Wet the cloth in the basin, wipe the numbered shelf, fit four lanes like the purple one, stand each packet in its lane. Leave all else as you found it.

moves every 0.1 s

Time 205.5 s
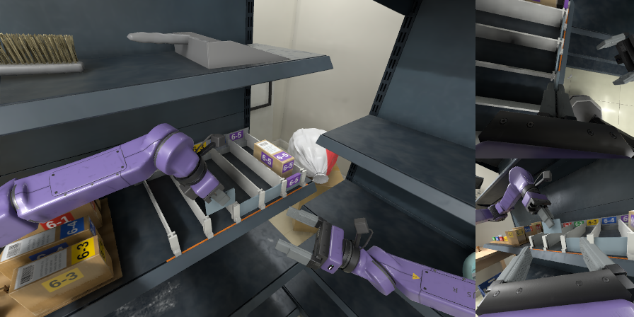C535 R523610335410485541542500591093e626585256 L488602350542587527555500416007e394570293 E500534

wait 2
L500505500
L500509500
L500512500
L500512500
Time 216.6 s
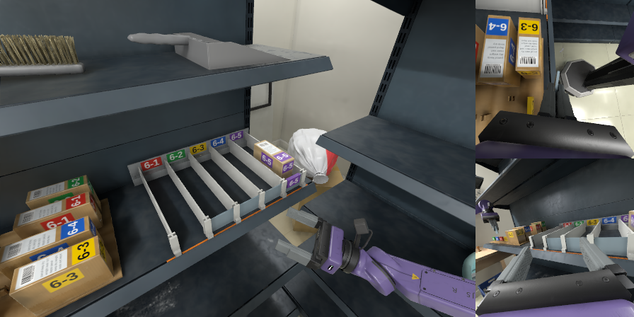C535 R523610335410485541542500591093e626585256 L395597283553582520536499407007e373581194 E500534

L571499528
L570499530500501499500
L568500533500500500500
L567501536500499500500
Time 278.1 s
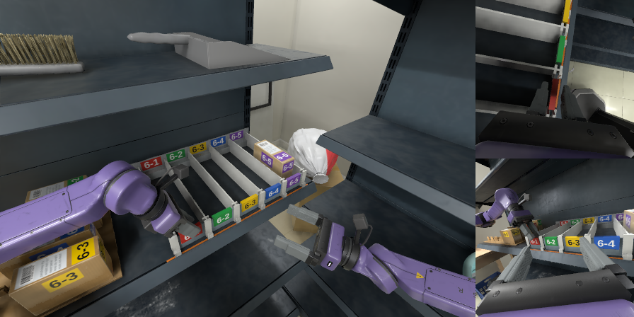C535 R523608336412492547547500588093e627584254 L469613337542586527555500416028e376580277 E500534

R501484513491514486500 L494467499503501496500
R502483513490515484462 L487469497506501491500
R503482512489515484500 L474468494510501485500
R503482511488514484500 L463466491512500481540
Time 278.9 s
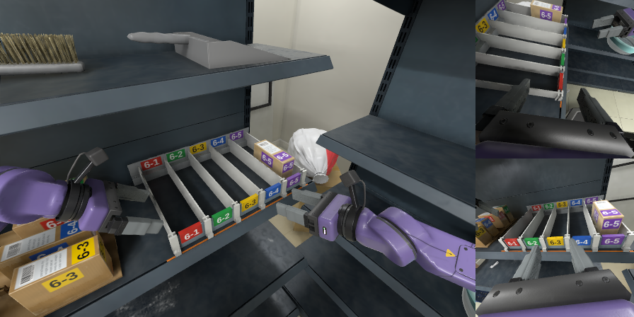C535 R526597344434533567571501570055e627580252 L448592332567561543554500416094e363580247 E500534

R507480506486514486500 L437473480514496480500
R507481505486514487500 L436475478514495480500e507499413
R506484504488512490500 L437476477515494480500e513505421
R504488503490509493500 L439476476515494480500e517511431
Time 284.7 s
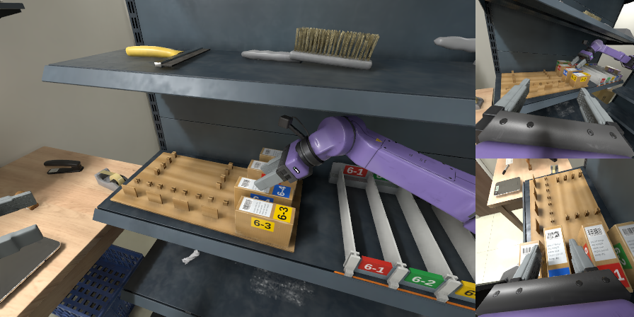C535 R511593360433570523533500594055e605570286 L407576316575509566566500425094e371592199 E500534

hold
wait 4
R499506500
R498512500
R498517500
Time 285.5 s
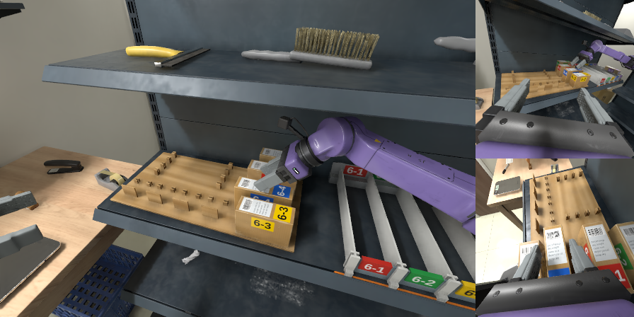C535 R511595360433571523533500594055e605570286 L407576316575509566566500425094e371592199 E500534

R499517500
R500512500
hold
R501502501
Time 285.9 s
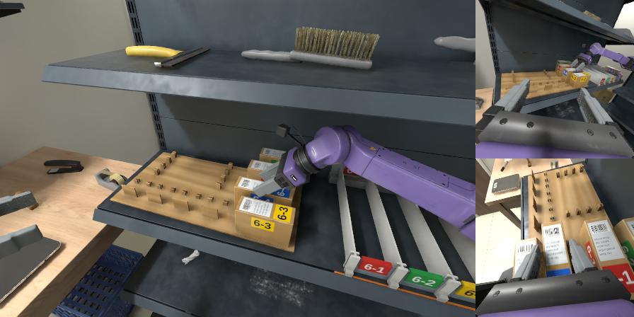C535 R511599359433571523533500594055e605572286 L407576316575509566566500425094e371592199 E500534

R501500502
hold
R500500501
R500503501
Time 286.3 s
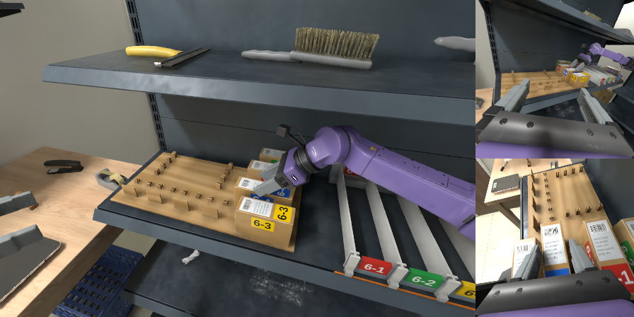C535 R511599360433571523533500594055e605572286 L407576316575509566566500425094e371592199 E500534

R500506500
R500506500
hold
hold
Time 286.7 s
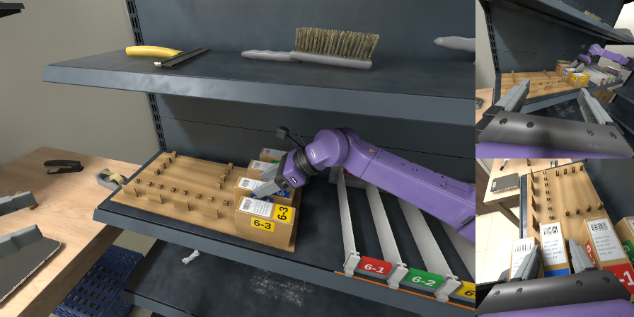C535 R511601360433571523533500594055e605573286 L407576316575509566566500425094e371592199 E500534

hold
hold
R500502500
R500503500
hold
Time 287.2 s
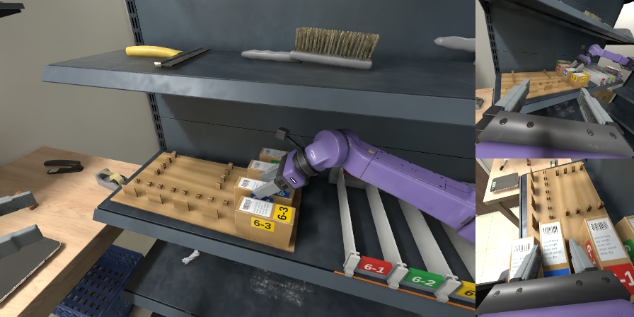C535 R511601360433571523533500594055e605573286 L407576316575509566566500425094e371592199 E500534

R500502500
hold
R500501500500500500497
hold
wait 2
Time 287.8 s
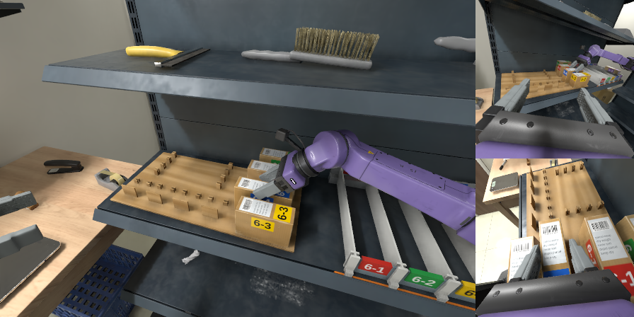C535 R511602360433571523533500594055e605573286 L407576316575509566566500425094e371592199 E500534

hold
R500499500500500500497
hold
R501499500500500500497
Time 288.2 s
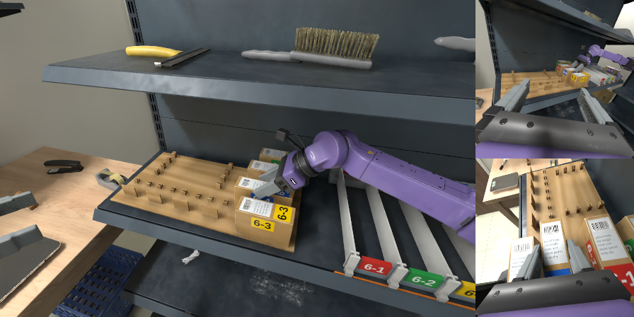C535 R511602360433571523533500594050e605573286 L407576316575509566566500425094e371592199 E500534

hold
R501500500500500500497
hold
R500500500500500500497
R500500500500500500497
R500500500500500500497
R500500500500500500497
R500500500500500500497
R500500500500500500497
hold
R500498500500500500497
R501491499
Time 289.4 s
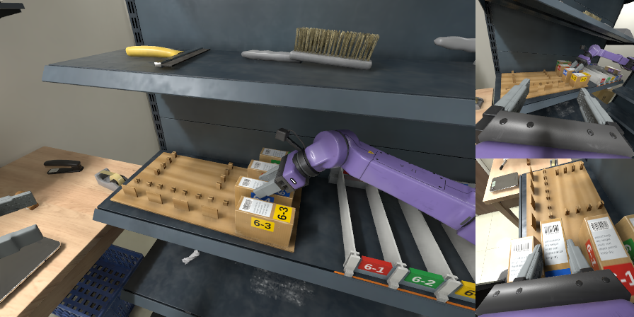C535 R511602360433571523533500594047e605573286 L407576316575509566566500425094e371592199 E500534

R504483498501501500500
R514479495504504500500
R525480490507506501500
R538480484509509501500
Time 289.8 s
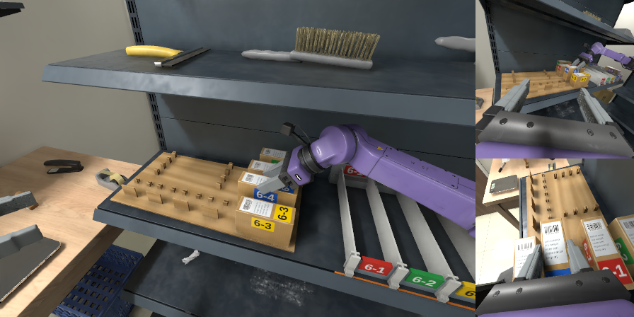C535 R515597359434570527536497593047e608571283 L407576316575509566566500425094e371592199 E500534

R547478478510511502500
R552476473511513502500
R553476469510513501500
R551477466509512501500
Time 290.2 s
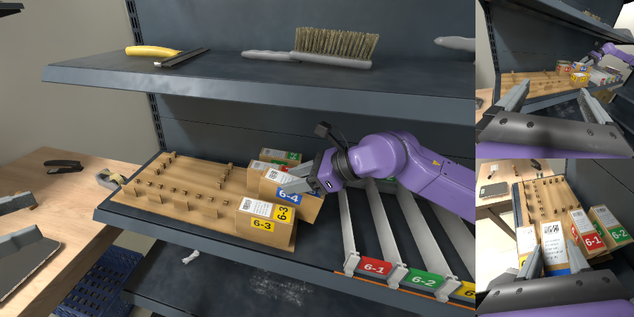C535 R530590352437565544548487587047e620572267 L407576316575509566566500425094e371592199 E500534

R549479465507512501500
R546482465506511501500
R543484466504510502500
R541485466503510502500
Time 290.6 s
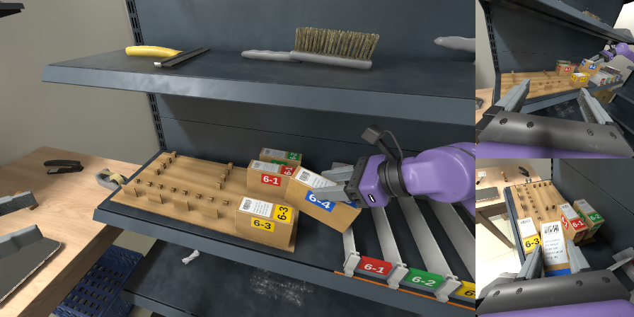C535 R545583341443560556558482579047e628575249 L407576316575509566566500425094e371592199 E500534

R540486465503509502500
R541487462502510501500
R543487460502510501500
R545488456501511502500e496523438
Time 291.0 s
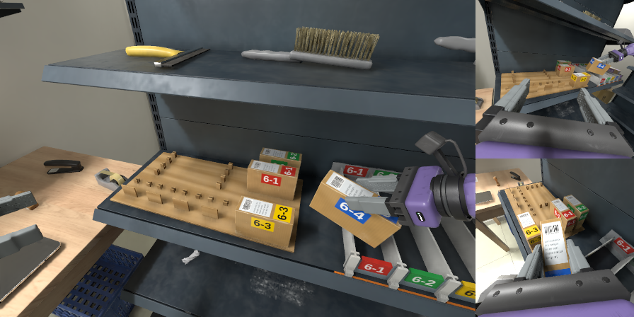C535 R557579329448557564567481572047e630581231 L407576316575509566566500425094e371592199 E500534

R548488453500511503500e491526434
R550489449499512503500
R552490447497513503500
R553491446496514504500
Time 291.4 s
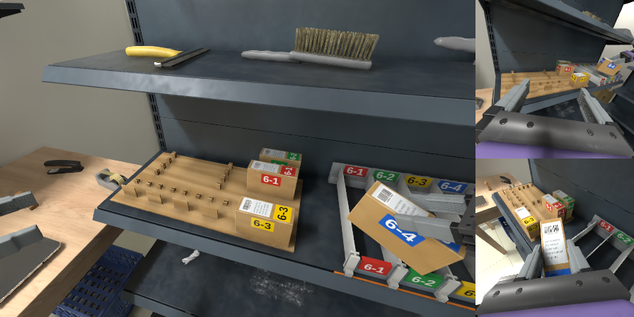C535 R573576314455556570576483562047e626590210 L407576316575509566566500425094e371592199 E500534

R554494447494515504500
R556497451492517505500e473518453
R557500458490519505500
R555504469488521506500
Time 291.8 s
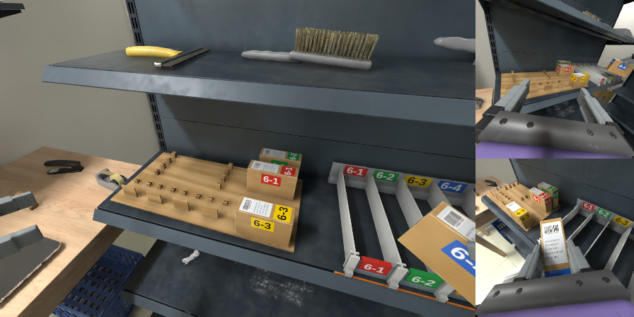C535 R590574298465559573587491549047e618597195 L407576316575509566566500425094e371592199 E500534

R552508481488522506500
R551511494489523505500
R551514505490524504497e498485491
R552515514493525502500
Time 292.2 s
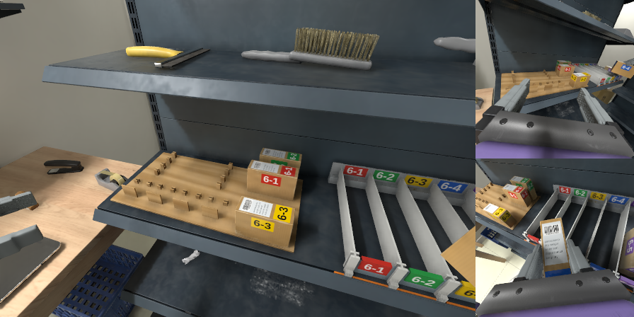C535 R606577294479566572596501527047e615595190 L407576316575509566566500425094e371592199 E500534

R554515520495526501500
R555515528497526499500
R556514534498526498500
R554513539499524497500
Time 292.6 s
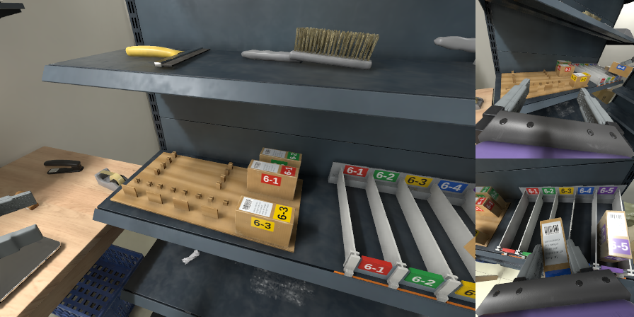C535 R623582301499569572600502499047e617590192 L407576316575509566566500425094e371592199 E500534

R551511542499521498500
R545509542499518498500
R539507540499515499500
R532506535499512500500
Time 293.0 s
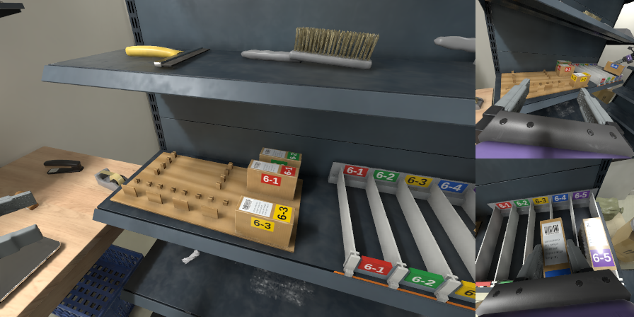C535 R638585314515570570598500478047e623585201 L407576316575509566566500425094e371592199 E500534

R525504529499509500500
R516502520500506500500e507492517
hold
R503500504
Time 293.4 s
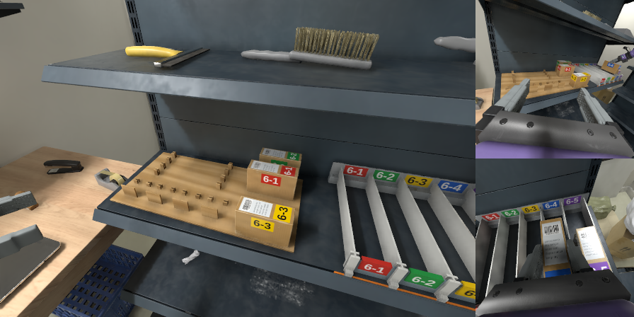C535 R644587321521571568596500470047e626583208 L407576316575509566566500425094e371592199 E500534

hold
hold
hold
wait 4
R498506502
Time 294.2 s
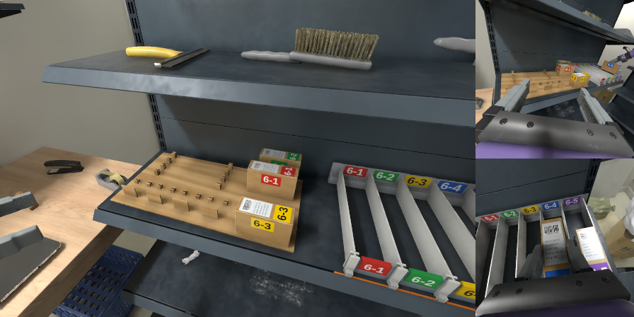C535 R645587322521570568595500470047e626583208 L407577316575509566566500425094e371592199 E500534

R497513503
R497523502
R498530501
R499533499
